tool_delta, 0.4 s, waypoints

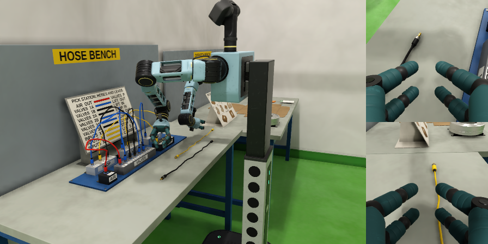R 95 488 1787, 41 39 82, 90 0 -45, 20, tips 19 -18 131, 19 18 131, -19 18 131, -19 -18 131. L -121 457 1333, -4 71 -70, -100 0 7, 20, tips 19 18 131, 19 -18 131, -19 -18 130, -19 18 131. Base. Camera 574, -1 25 97, 100 2 0

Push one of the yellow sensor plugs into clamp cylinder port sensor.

R498500502501500499499i500500500m500500500r500499500 L490502528469535522501i500500500m500500500r500501500 B499499500
